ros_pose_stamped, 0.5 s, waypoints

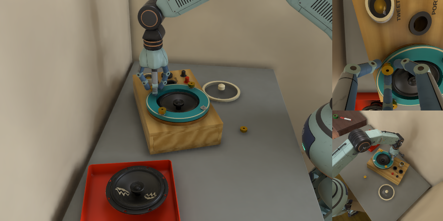R 617 44 133, 0 0 -100, -99 14 0, 31, tips 0 -24 147, 20 12 146, -20 12 147. Base. Camera 318 918 688, 23 -78 -58, -96 -28 1
pose: {position: {x: 0.6169, y: 0.0444, z: 0.1331}, orientation: {x: 0.657, y: -0.754, z: 0.000, w: 0.002}}
gripper: {position: 0.0308}
thumb: {thumb_x: 0.0000, thumb_y: -0.0236, thumb_z: 0.1469}
index: {index_x: 0.0201, index_y: 0.0119, index_z: 0.1464}
middle: {middle_x: -0.0199, middle_y: 0.0119, middle_z: 0.1469}
base: {forward: 0.0000, left: 0.0000, turn_left: 0.000}

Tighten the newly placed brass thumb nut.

pose: {position: {x: 0.6171, y: 0.0440, z: 0.1341}, orientation: {x: 0.587, y: -0.810, z: 0.000, w: 0.002}}
gripper: {position: 0.0061}
thumb: {thumb_x: 0.0000, thumb_y: -0.0176, thumb_z: 0.1470}
index: {index_x: 0.0138, index_y: 0.0077, index_z: 0.1465}
middle: {middle_x: -0.0130, middle_y: 0.0078, middle_z: 0.1465}
base: {forward: 0.0000, left: -0.0001, turn_left: 0.000}
